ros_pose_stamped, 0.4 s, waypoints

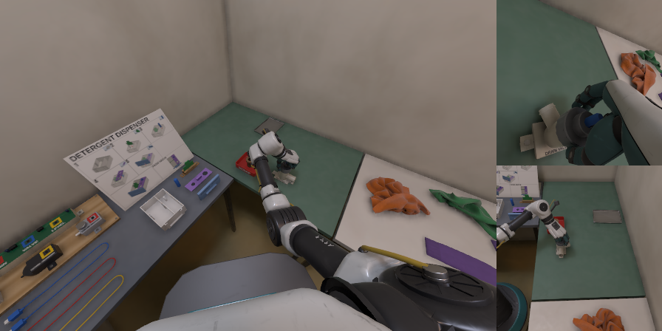R 548 -286 92, 0 -1 -100, 10 -100 1, 52, tips 9 14 124, 27 79 126, 9 81 126, -10 43 56, -22 42 51. Base. Camera 72 -17 719, 63 -11 -77, -17 -98 0
pose: {position: {x: 0.5479, y: -0.2863, z: 0.0919}, orientation: {x: 0.999, y: 0.049, z: 0.000, w: 0.003}}
gripper: {position: 0.0516}
thumb: {thumb_x: 0.0086, thumb_y: 0.0135, thumb_z: 0.1241}
index: {index_x: 0.0267, index_y: 0.0787, index_z: 0.1256}
middle: {middle_x: 0.0085, middle_y: 0.0815, middle_z: 0.1259}
ring: {ring_x: -0.0103, ring_y: 0.0429, ring_z: 0.0561}
little: {little_x: -0.0221, little_y: 0.0422, little_z: 0.0509}
base: {forward: 0.0000, left: 0.0000, turn_left: 0.000}

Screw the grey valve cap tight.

pose: {position: {x: 0.5467, y: -0.2859, z: 0.0966}, orientation: {x: 0.999, y: 0.052, z: 0.008, w: -0.002}}
gripper: {position: 0.0806}
thumb: {thumb_x: 0.0136, thumb_y: -0.0003, thumb_z: 0.1242}
index: {index_x: 0.0235, index_y: 0.0959, index_z: 0.1251}
middle: {middle_x: 0.0069, middle_y: 0.0958, middle_z: 0.1249}
ring: {ring_x: -0.0102, ring_y: 0.0411, ring_z: 0.0617}
little: {little_x: -0.0216, little_y: 0.0401, little_z: 0.0556}
base: {forward: -0.0001, left: 0.0001, turn_left: 0.000}
